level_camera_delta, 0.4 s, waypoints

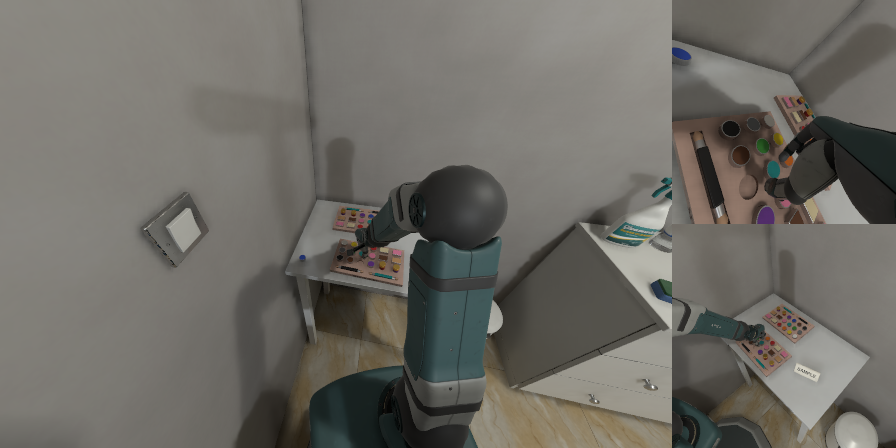R 99 647 546, 8 100 2, -20 0 98, 17, tips 15 24 124, 15 68 125, 7 44 65. Base. Camera 687, 0 68 73, 100 0 0

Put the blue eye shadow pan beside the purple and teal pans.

R493498500500499500504t500497500i500503500m499500507 B500500500
